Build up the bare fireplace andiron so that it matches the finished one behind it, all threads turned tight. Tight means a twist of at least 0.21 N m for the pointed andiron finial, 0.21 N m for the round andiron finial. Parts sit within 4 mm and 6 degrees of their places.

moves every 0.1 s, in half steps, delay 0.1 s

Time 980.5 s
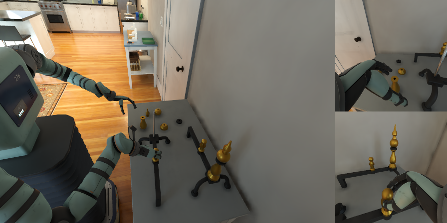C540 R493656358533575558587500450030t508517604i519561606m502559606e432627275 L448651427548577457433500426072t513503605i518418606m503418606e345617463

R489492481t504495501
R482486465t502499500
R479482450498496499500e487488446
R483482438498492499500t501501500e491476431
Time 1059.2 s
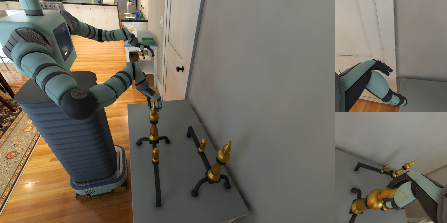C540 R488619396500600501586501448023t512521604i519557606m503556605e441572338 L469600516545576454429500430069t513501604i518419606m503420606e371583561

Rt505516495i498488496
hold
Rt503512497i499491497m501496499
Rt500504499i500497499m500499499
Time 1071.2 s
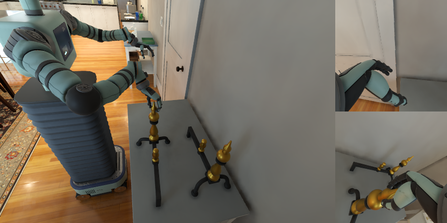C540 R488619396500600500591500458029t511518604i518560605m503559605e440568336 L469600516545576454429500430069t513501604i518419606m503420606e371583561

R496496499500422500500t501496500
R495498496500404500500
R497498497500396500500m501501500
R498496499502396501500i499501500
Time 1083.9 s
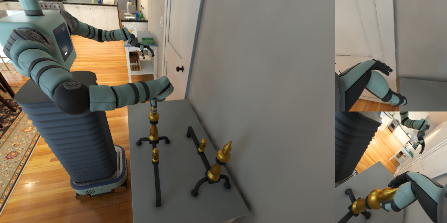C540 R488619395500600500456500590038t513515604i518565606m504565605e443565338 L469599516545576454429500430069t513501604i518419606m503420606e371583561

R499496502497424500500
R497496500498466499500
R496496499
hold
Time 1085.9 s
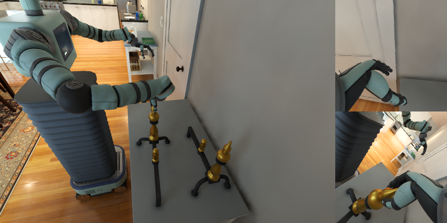C540 R488620395500600499480501598023t512521604i518557606m503556605e438563331 L469599516545576454429500430069t513501604i518419606m503420606e371583561

R498498499500600497500
R498498499500596500500
R496498499503592500500
R497498500501592498500
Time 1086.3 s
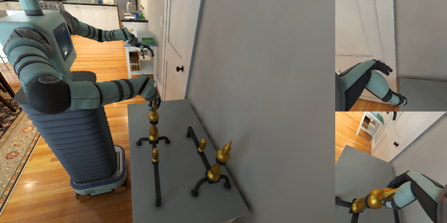C540 R488620395499600499559502581023t512521604i518557606m503556605e430554322 L468599516545576454429500430069t513501604i518419606m503420606e371583561

R497498500501594498500
R497496500500600497500
R497496500500602497500
R499496502500602497500e544528548
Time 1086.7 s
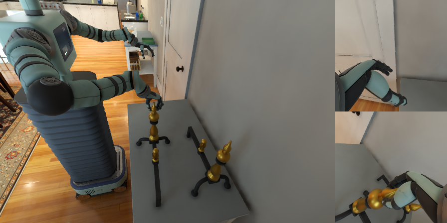C540 R488620395499600500595501531023t512521604i518557606m503556605e432558324 L469599516545576454429500430069t513501604i518419606m503420606e371583561

R499496502498602499500
R499496502498600499500
R499496502498570499500
hold
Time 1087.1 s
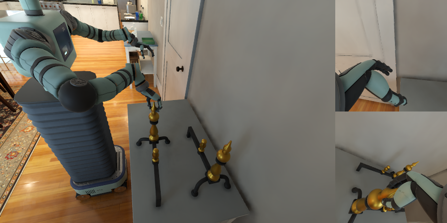C540 R488620396500600501587500451023t511521604i518557606m503556605e443564338 L469599516545576454429500430069t513501604i518419606m503420606e371583561

R497496500498506499500t505516495
hold
hold
Rt504515497i499488497
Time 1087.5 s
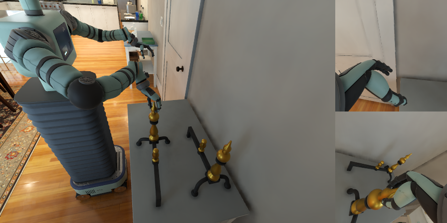C540 R488620395501600500584500445023t512521604i518557606m503556605e444564339 L468599516545576454429500430069t513501604i518419606m503420606e371583561

R499496502499498502500t501507499i499494499m500498500
R499496502499492502500t499500500i500501500m500501500
R499496502500484500500t500499500m500501500
R497496500500466500500t500499500i500502500m500502500
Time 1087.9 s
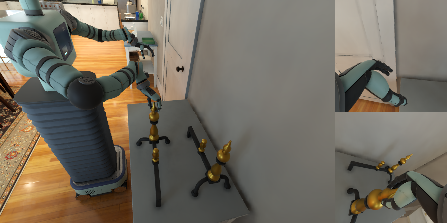C540 R488620396500600500586500449026t512519604i518558606m503557605e443564338 L468599516545576454429500430069t513501604i518419606m503420606e371583561

R497498500500444500500t500498500i500502500m500502500
R497498497500422500500t500496500i500504500m500504500
R497496497502406501500t501494500i500506500m500506500e456472444
R497496497503398500500t501496500
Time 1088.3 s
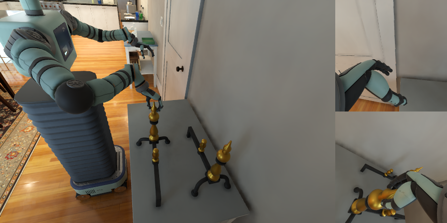C540 R488620396499600499599500485030t512517604i518560606m503560605e438563331 L469600516545576454429500430069t513501604i518419606m503420606e371583561

R496498499503396500500t501498500
R497498497502398501500
R498496499502404501500
R501496498500408500500i499499500
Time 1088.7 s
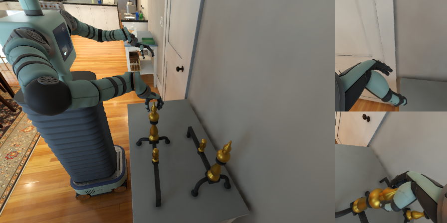C540 R488620395499600498575502566039t513514604i518565606m503565605e431554322 L468599516545576454429500430069t513501604i518419606m503420606e371583561

R501496498500408500500m501500500
R500494500503404500500
R497496500504398501500
R496496502502396501500t500501500
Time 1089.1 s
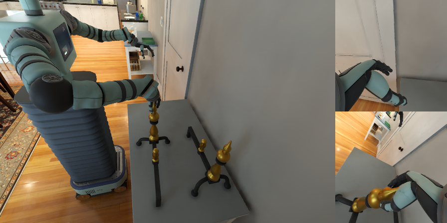C540 R488620395500600499514501599038t513513604i517564606m504565605e435559327 L469599516545576454429500430069t513501604i518419606m503420606e371583561

R496496502500396500500
R497496500500396500500
R499496502499396502500
R499496502497424500500
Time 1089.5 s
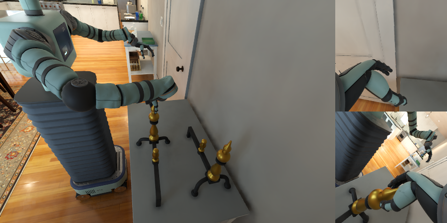C540 R488620395500600501440499580038t513514605i517564606m504565605e446564342 L469599516545576454429500430069t513501604i518419606m503420606e371583561

R497496500498466499500
R496496499498492499500
hold
hold
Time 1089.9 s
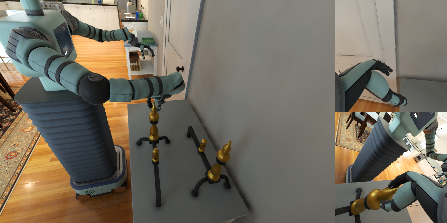C540 R488619396500600500422500562038t513514605i517564606m504565605e448564345 L468599516545576454429500430069t513501604i518419606m503420606e371583561

hold
Rt500503500i500495500m500496500
Rt500505500i500493500m500495500
R497498500500502500500t500505500i500493500m500495500
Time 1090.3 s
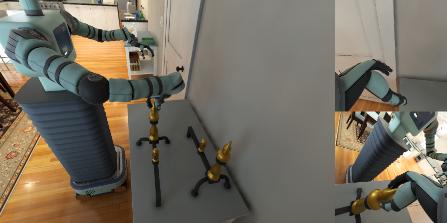C540 R488619395500600500422500563034t513515605i517562606m504563605e448564346 L469599516545576454429500430069t513501604i518419606m503420606e371583561

R496498499500504500500t500505500i500493500m500495500
R497498497500504500500t500504500i500498499m500495500
R498498499500506500500t500499500m500495500
R498498499498512499500
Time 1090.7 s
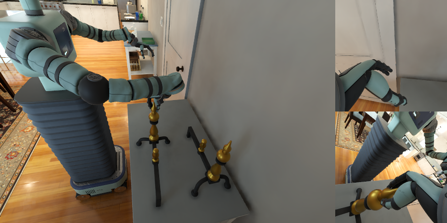C540 R488619395500600500423500564026t513519605i517558606m504557606e447564345 L468599516545576454429500430069t513501604i518419606m503420606e371583561

R498496499498522499500t501507499i500492499m500498499
R498496499500542500500t501514497i500488498m500496498e484490469
R498498499500562500500t502518495i500486496m500494497
R497498497501580498500
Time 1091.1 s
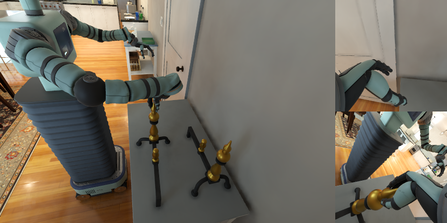C540 R488620396500600499442501581024t512520605i518556606m504556605e444563338 L468600516545576454429500430069t513501604i518419606m503420606e371583561

R497496497501594498500
R498496499501600498500
R498498499501602498500
R497498497501598498500
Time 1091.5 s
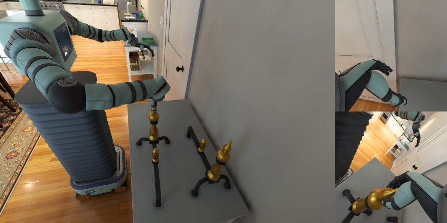C540 R488620396500600498508502600023t512520604i519556605m504556605e434558326 L468599516545576454429500430069t513501604i518419606m503420606e371583561

R497498497500594500500
R496498499500590500500
R496498499501590498500
R497498500501594498500
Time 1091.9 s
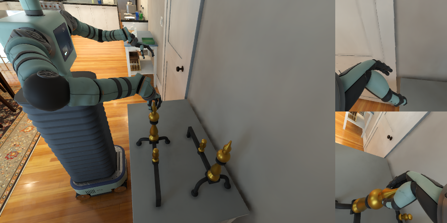C540 R488620396499600498571502571023t511521604i519556605m504556605e431553323 L469600516545576454429500430069t513501604i518419606m503420606e371583561

R497496500501598498500t505516496i498486496
R497496500500602497500
R497496500500602497500
R497496500500602497500
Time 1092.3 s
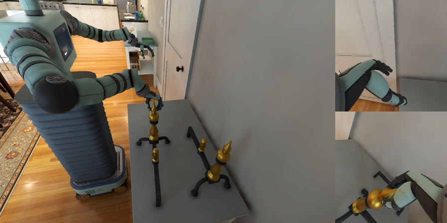C540 R488620395499600500600501504023t513520604i518556606m504556605e437559329 L468599516545576454429500430069t513501604i518419606m503420606e371583561

R497496500498600499500e553516571
R497496503498574499500
R497496503498534499500
hold
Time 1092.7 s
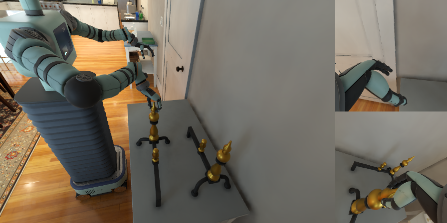C540 R488620395500600500585500448023t513520604i518556606m504556605e444561338 L469599516545576454429500430069t513501604i518419606m503420606e371583561

hold
Rt503516496i499487496m500496499
R497496500498498499500t501508499i500494499m500498500
R497496500500496500500t499500500i501500500m501500500
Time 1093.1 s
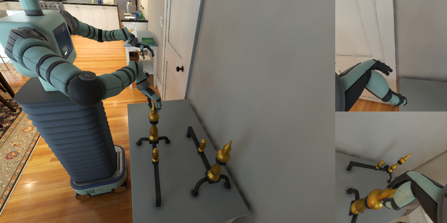C540 R488620395500600500583500445023t512520604i518556606m503556605e444561339 L468599516545576454429500430069t513501604i518419606m503420606e371583561

R497496500500492500500t500499500i500501500m500501500
R499496502500486500500t500498500i499501500m500502500
R497498500500466500500t500498500i499502500
R497498500500444500500t500497500i500503500m500503500
